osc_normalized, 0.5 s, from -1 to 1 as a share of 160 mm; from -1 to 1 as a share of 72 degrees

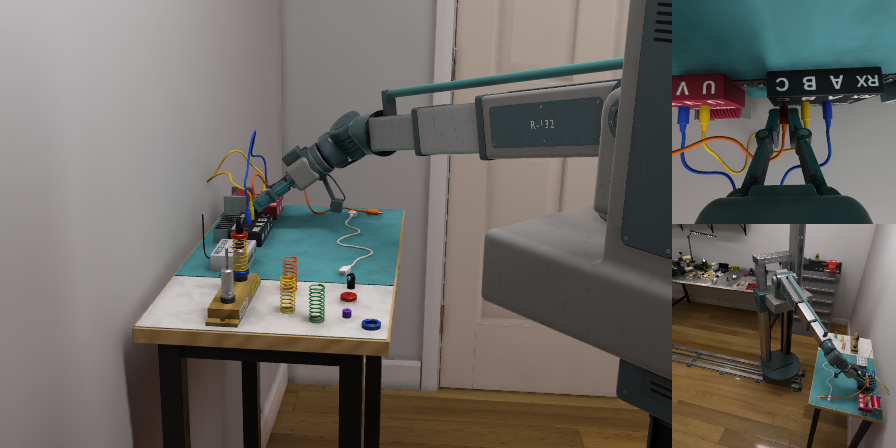R 893 59 57, 54 58 -61, -73 68 0, 10. Base. Camera -562 971 550, 76 -57 -30, -60 -80 1

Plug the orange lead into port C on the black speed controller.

[0.002, 0.002, -0.026, -0.002, 0.004, 0.003, 1.00, 0.000, 0.000, 0.000]
